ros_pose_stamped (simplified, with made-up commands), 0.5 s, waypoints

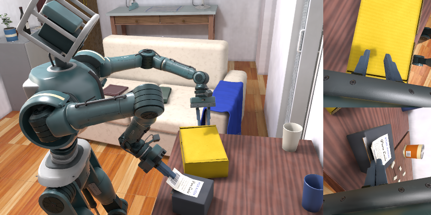R 406 -132 114, 74 -28 -61, 57 -22 79, 0. L 551 199 138, 3 -47 -88, -100 -6 0, 32. Base. Camera 445 -971 841, -6 88 -46, 100 4 -5
right_pose: {position: {x: 0.4061, y: -0.1319, z: 0.1143}, orientation: {x: 0.739, y: 0.510, z: 0.251, w: 0.362}}
right_gripper: {position: 0.0001}
left_pose: {position: {x: 0.5506, y: 0.1993, z: 0.1385}, orientation: {x: 0.708, y: -0.663, z: 0.176, w: 0.167}}
left_gripper: {position: 0.0322}
base: {forward: 0.0000, left: 0.0000, turn_left: 0.000}

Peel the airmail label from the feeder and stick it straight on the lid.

right_pose: {position: {x: 0.4114, y: -0.1016, z: 0.1836}, orientation: {x: 0.725, y: 0.530, z: 0.260, w: 0.356}}
right_gripper: {position: 0.0005}
left_pose: {position: {x: 0.5502, y: 0.1992, z: 0.1388}, orientation: {x: 0.708, y: -0.663, z: 0.177, w: 0.167}}
base: {forward: 0.0000, left: 0.0002, turn_left: 0.000}
